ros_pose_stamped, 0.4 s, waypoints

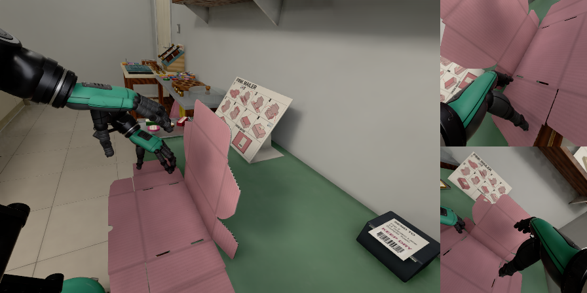R 404 -27 259, 34 2 -94, 93 12 34, 96, tips 15 -12 123, 21 106 124, 4 107 125, -13 107 122, -28 104 102. L 462 173 33, 12 -3 -99, -79 61 -12, 96, tips 15 12 123, 21 -106 124, 4 -107 126, -13 -107 122, -28 -104 102. Base. Camera 375 -423 457, 43 76 -49, 89 -44 9
right_pose: {position: {x: 0.4043, y: -0.0266, z: 0.2592}, orientation: {x: 0.653, y: 0.737, z: 0.123, w: 0.123}}
right_gripper: {position: 0.0960}
right_thumb: {thumb_x: 0.0146, thumb_y: -0.0119, thumb_z: 0.1228}
right_index: {index_x: 0.0208, index_y: 0.1056, index_z: 0.1240}
right_middle: {middle_x: 0.0039, middle_y: 0.1065, middle_z: 0.1253}
right_ring: {ring_x: -0.0126, ring_y: 0.1071, ring_z: 0.1219}
right_little: {little_x: -0.0281, little_y: 0.1042, little_z: 0.1023}
left_pose: {position: {x: 0.4619, y: 0.1729, z: 0.0326}, orientation: {x: -0.442, y: 0.895, z: -0.042, w: 0.047}}
left_gripper: {position: 0.0960}
left_thumb: {thumb_x: 0.0150, thumb_y: 0.0123, thumb_z: 0.1227}
left_index: {index_x: 0.0211, index_y: -0.1060, index_z: 0.1241}
left_middle: {middle_x: 0.0040, middle_y: -0.1069, middle_z: 0.1258}
left_ring: {ring_x: -0.0125, ring_y: -0.1069, ring_z: 0.1216}
left_little: {little_x: -0.0281, little_y: -0.1044, little_z: 0.1022}
base: {forward: 0.0000, left: 0.0000, turn_left: 0.000}

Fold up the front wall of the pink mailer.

right_pose: {position: {x: 0.3381, y: -0.0442, z: 0.1231}, orientation: {x: 0.654, y: 0.664, z: 0.253, w: 0.258}}
right_index: {index_x: 0.0216, index_y: 0.1057, index_z: 0.1239}
right_middle: {middle_x: 0.0040, middle_y: 0.1070, middle_z: 0.1253}
right_ring: {ring_x: -0.0125, ring_y: 0.1064, ring_z: 0.1219}
right_little: {little_x: -0.0280, little_y: 0.1045, little_z: 0.1022}
left_pose: {position: {x: 0.4667, y: 0.1113, z: 0.0362}, orientation: {x: -0.255, y: 0.960, z: -0.021, w: 0.116}}
left_thumb: {thumb_x: 0.0149, thumb_y: 0.0118, thumb_z: 0.1235}
left_index: {index_x: 0.0211, index_y: -0.1056, index_z: 0.1242}
left_middle: {middle_x: 0.0033, middle_y: -0.1075, middle_z: 0.1257}
base: {forward: -0.0001, left: 0.0000, turn_left: 0.000}
